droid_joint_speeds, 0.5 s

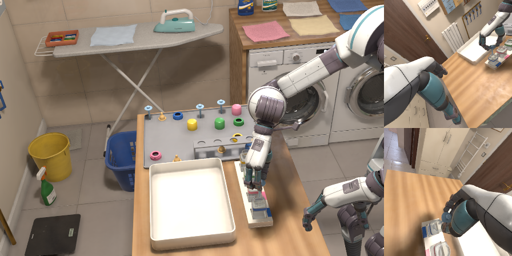R joints 54 30 -44 117 43 -87 27, 618 -10 197, -4 3 -100, 85 53 -1, 32, tips 21 31 153, 34 83 155, 9 83 154. L joints 59 72 -33 118 81 -73 9, 599 354 352, 1 0 -100, -87 50 0, 119, tips 21 14 152, 30 -130 154, 6 -130 154. Torso joints 551. Base. Camera 1194 942 1268, -27 -75 -60, -92 38 -6

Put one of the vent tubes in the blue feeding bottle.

[-0.12, 0.01, -0.06, -0.06, -0.11, 0.15, -0.04, 0.86, 0.000, 0.000, 0.000, 0.000, 0.000, 0.000, 0.000, 0.000, 0.000, 0.00, 0.00, 0.00, 0.00, 0.00, 0.00, 0.00, 0.00, 0.000, 0.000, 0.000, 0.000, 0.000, 0.000, 0.000, 0.000, 0.000, 0.000, 0.000, 0.000, 0.000]
